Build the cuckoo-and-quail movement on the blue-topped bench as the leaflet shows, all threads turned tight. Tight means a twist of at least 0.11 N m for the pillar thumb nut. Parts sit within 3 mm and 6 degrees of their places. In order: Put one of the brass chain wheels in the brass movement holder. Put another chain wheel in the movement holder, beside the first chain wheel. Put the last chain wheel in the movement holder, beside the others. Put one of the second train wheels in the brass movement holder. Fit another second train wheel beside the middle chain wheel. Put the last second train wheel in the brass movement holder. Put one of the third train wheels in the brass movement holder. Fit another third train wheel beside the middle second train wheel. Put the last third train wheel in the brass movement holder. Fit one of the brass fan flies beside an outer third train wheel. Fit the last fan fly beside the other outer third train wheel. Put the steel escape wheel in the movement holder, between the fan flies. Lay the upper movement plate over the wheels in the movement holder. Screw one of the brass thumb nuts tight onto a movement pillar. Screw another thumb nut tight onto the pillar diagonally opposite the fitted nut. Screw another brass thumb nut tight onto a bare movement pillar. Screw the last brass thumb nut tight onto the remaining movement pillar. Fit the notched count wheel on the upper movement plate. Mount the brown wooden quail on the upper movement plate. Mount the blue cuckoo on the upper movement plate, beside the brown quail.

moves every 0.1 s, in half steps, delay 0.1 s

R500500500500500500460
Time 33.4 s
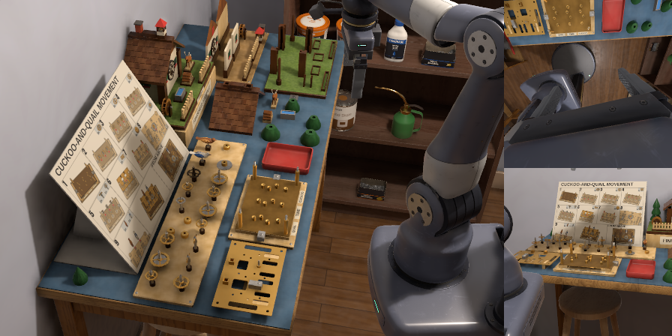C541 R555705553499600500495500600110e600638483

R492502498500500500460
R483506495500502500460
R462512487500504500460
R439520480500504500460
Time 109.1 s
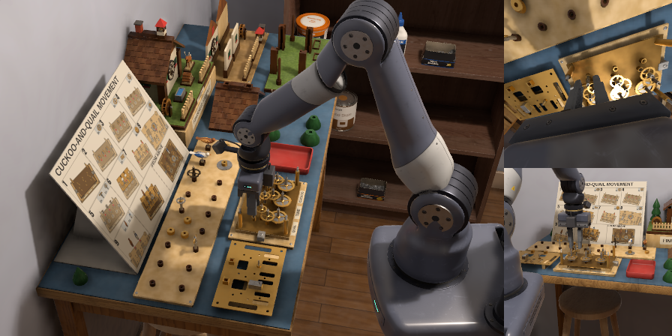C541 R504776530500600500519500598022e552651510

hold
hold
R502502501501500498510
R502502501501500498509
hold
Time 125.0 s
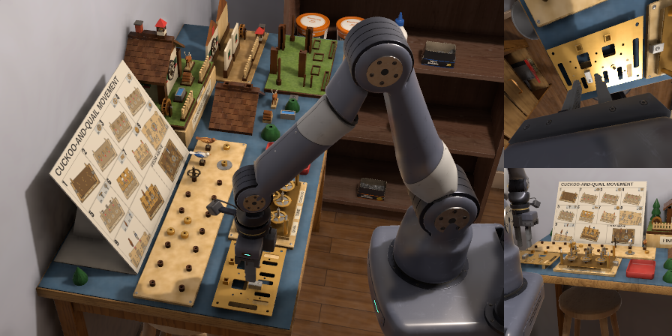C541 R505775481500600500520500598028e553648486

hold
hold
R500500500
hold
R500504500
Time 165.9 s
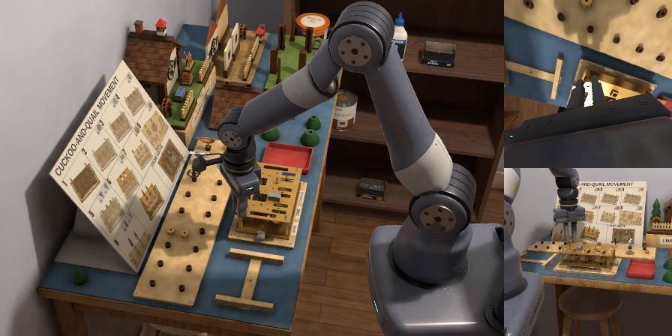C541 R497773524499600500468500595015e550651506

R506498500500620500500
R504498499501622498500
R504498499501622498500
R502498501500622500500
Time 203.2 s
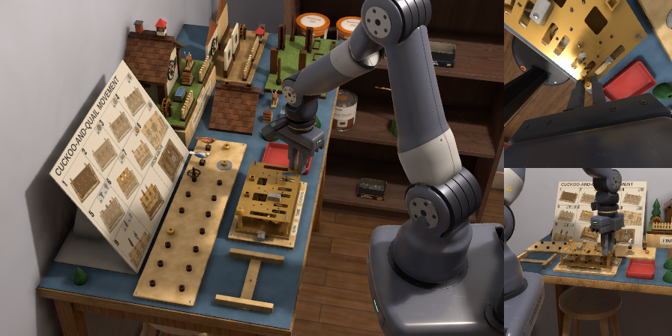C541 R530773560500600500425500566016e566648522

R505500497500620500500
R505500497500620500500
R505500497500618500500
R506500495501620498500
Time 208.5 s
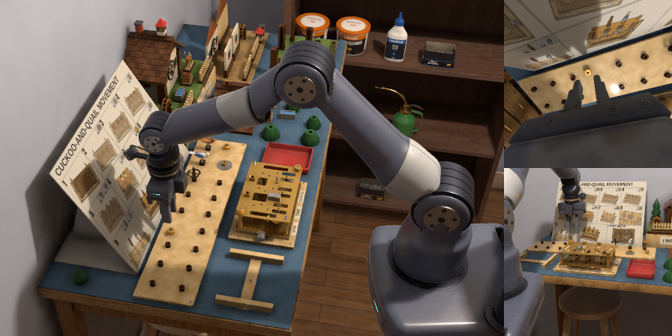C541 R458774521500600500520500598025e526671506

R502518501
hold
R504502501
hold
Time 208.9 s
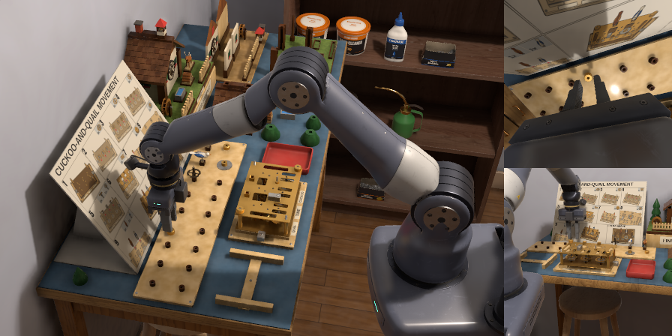C541 R458781521501600500519500598025e525674506

R502498501
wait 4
R504498501
hold
hold
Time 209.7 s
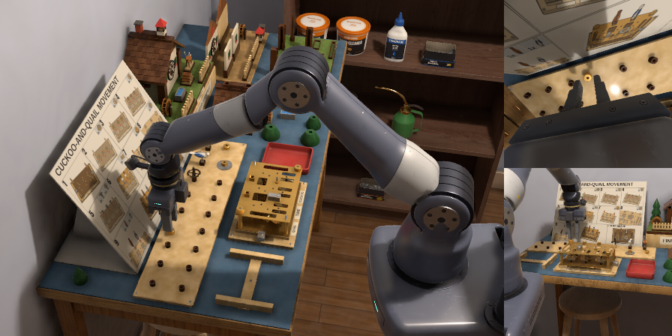C541 R458781521500600500519500598025e525673507

hold
R500510500
R500522500
R502526501
R502524499
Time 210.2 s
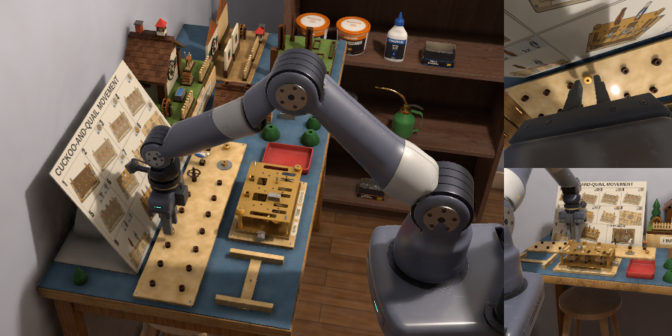C541 R458783521500600500519500598025e524675507

R502518499
R502508501
hold
hold
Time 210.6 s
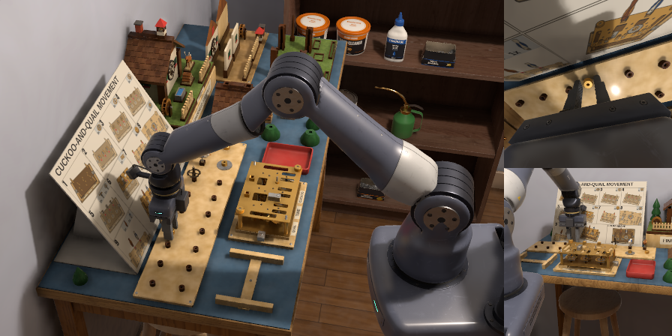C541 R458787521500600500519500598025e522677507

hold
R502498501499500502476
hold
R502498501500500500500
hold
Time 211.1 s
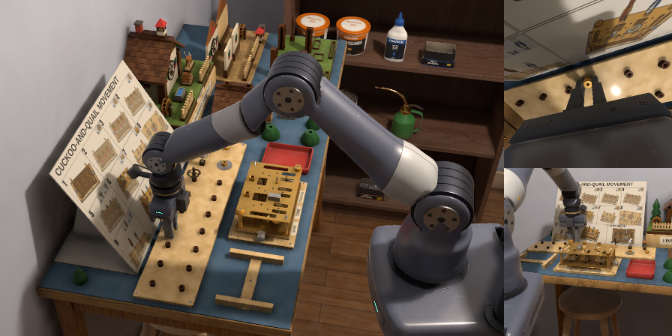C541 R458787521500600500519500598016e522676507

R501492498500496500500
R502482499500490500500
R502462501500478500500
R502440501500464500500
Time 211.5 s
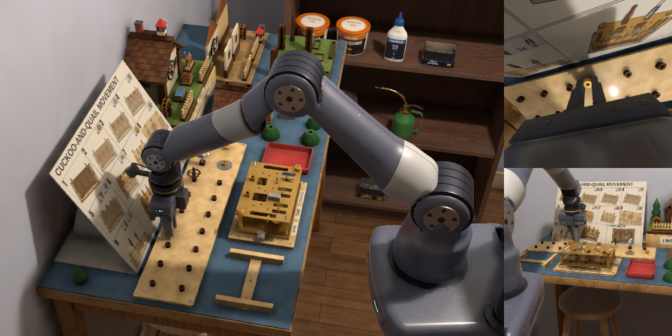C541 R458785521500600500514500599016e523676507

R503424503500454500500
R507416506500446500500
R516428515500438500500
R533454529498434499500
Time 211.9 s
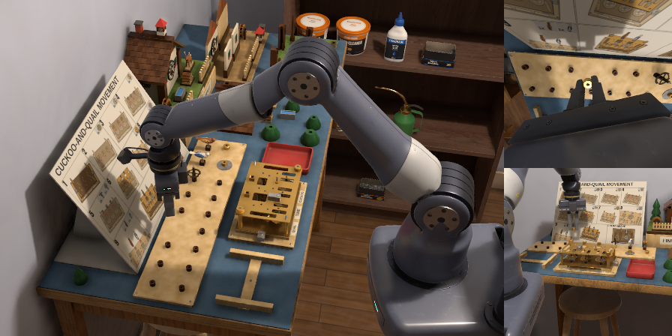C541 R459768522499600500477500597016e529668506

R551478547499428498500
R565490561500420500500
R575496569500412500500
R579498572500408500500
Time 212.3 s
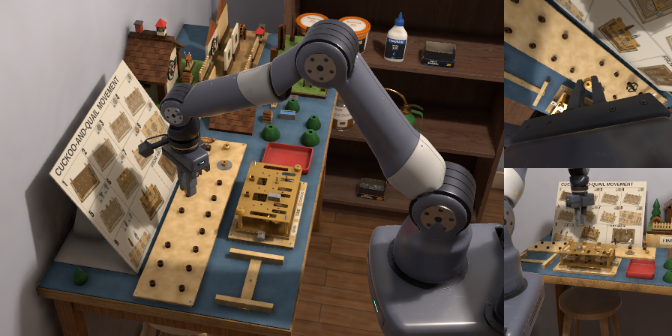C541 R470764533500600500428500570016e537662510

R578498574501406498500
R575498571500408500500
R577500569500408500500
R579500572500408500500
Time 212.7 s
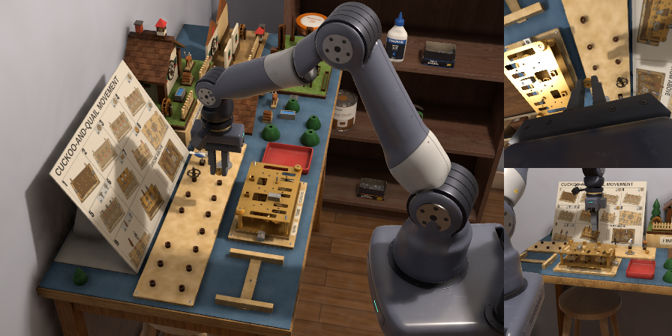C541 R487764549500600500400500507016e546657516

R570498565501416498500
R562498558501424498500
R546498543500444500500
R531498528500464500500
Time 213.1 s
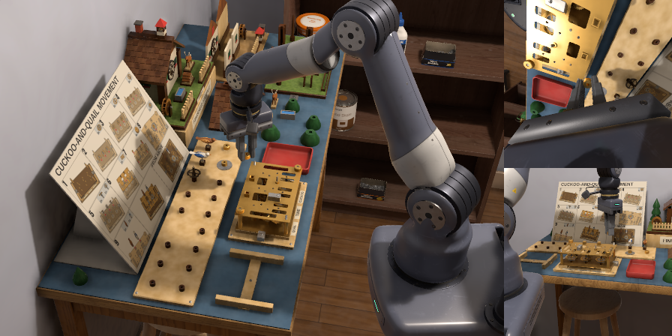C541 R501764562500600500413500451016e553654522

R519498514500478500500
R508500507500488500500
hold
hold
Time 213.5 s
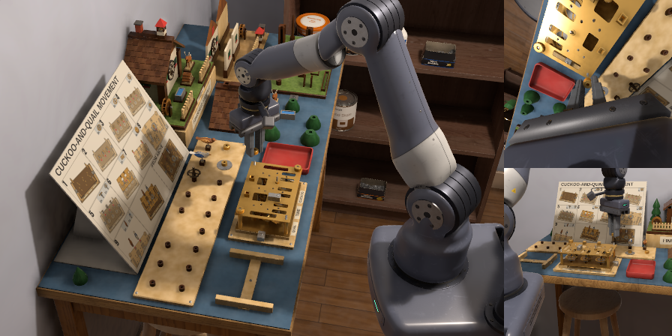C541 R504764565500600500421500438016e556654523

hold
hold
hold
hold
R501498498
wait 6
R501508498
R501518498
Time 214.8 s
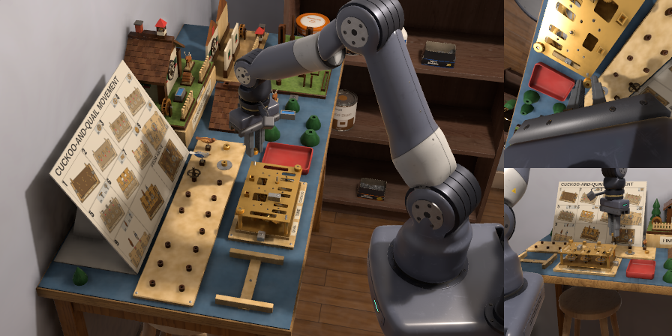C541 R504764565500600500421500439016e555654523

R502524499
R502526499
R502522499
R500514500
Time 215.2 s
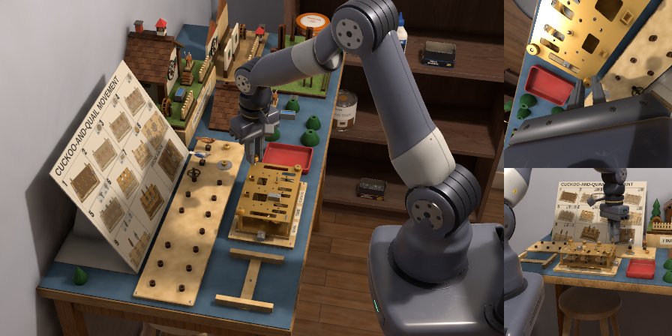C541 R504770565500600500421500439016e554656525

R500506500
hold
hold
R501506498
R501510498500508500500
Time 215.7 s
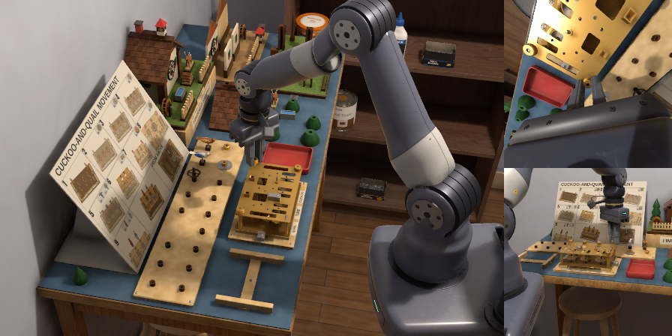C541 R504771565500600500421500439016e553656526

R500506500500550500500
R502504499500594500500
R502504499502614501500
R502504499500620500500
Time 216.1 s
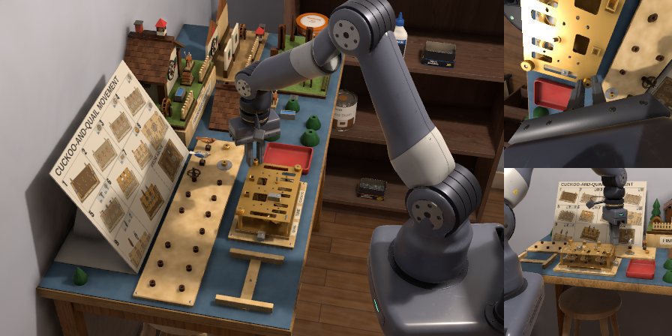C541 R504772565500600500405500470016e552657526

R502504499500620500500
R502504499500620500500
R505504497500624500500
R505504497500622500500
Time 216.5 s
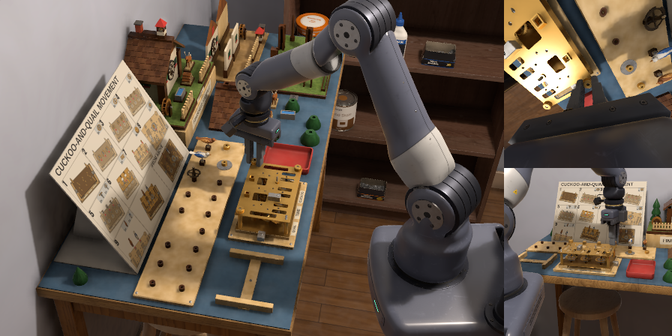C541 R504772565500600500416500555016e553657526

R505504497501620498500
R504504495501622498500
R504504495500620500500
R504504495500622500500
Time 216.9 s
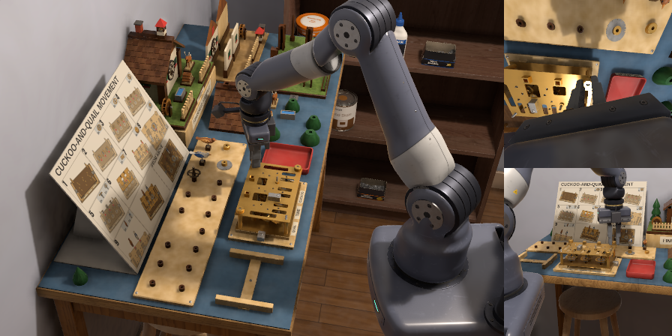C541 R504772565500600500481500598016e553656526

R504504495500620500500
R502504492498622499500
R502504492498622499500
R502504494500620500500
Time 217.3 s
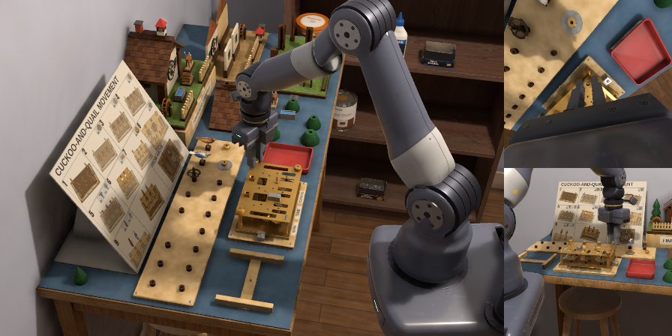C541 R504772565500600501573500568016e553656526

R502504494500622500500
R500504494500624500500
R500504494498620499500
R500504494499622502500
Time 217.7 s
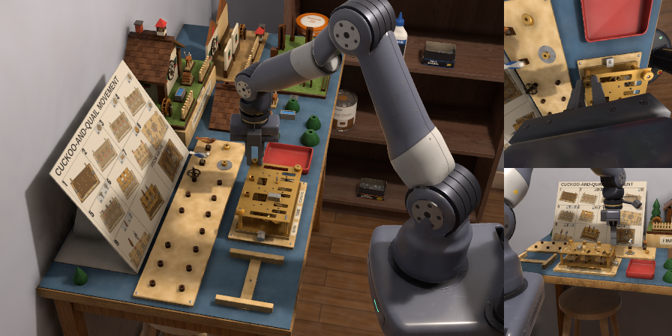C541 R504772565500600501599500486016e552656525

R499504496499620502500
R499504496500622500500
R499504496500622500500
R499504498499622502500
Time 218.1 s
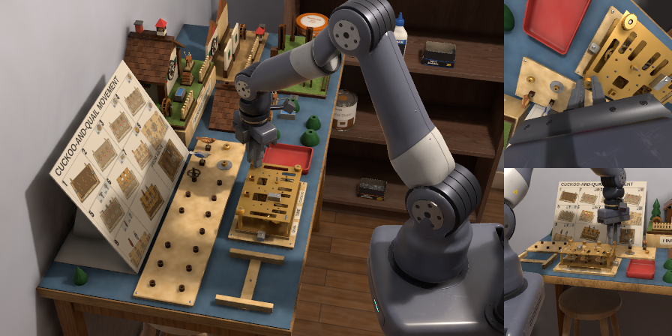C541 R504772565500600501551501414016e552657526

R499504498499622502500
R499504498500612500500
R499504498500572500500
R499504498500526500500
